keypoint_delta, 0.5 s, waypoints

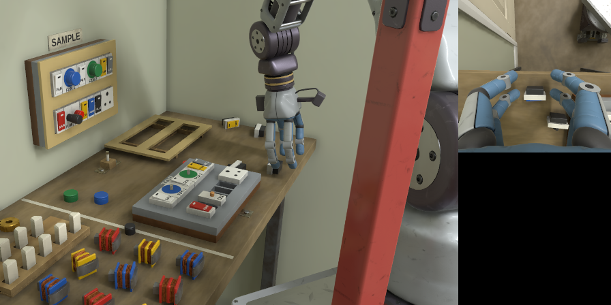R 149 442 1010, 20 98 -5, -33 1 -94, 53, tips 18 -35 146, 18 34 147, -18 35 146, -18 -35 147. Base. Camera 1265, 2 40 92, 100 -5 0

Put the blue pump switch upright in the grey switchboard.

R434507531601446445606434453t500501500i500500500m500499500r500501500 B500500500
